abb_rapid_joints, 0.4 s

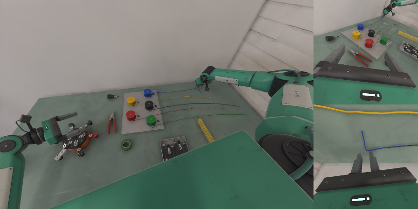R joints 79 67 -102 78 -115 51 -145, 662 -617 51, 37 -26 -89, 22 96 -18, 20. L joints 1 36 7 118 96 -69 130, 511 248 189, 39 -87 -30, -91 -41 1, 110. Torso joints 657. Base. Head -20 50. Camera 127 -28 643, 60 -22 -77, -34 -94 0
T_ROB_R: MoveAbsJ [79.2,66.9,-102.1,77.8,-114.5,50.6,-145.1], vmax, fine, tool0;
T_ROB_R: g_MoveTo 20.0;
T_ROB_L: MoveAbsJ [1.2,35.8,7.4,118.0,96.4,-69.0,130.5], vmax, fine, tool0;
T_ROB_L: g_MoveTo 110.0;
Set_torso [656.9];
Set_base [0.0,0.0,0.0];
Set_head [-19.8,50.1];

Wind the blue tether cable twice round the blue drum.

T_ROB_R: MoveAbsJ [78.7,65.3,-95.9,80.7,-119.7,62.3,-94.4], vmax, fine, tool0;
Set_head [-19.7,50.1];
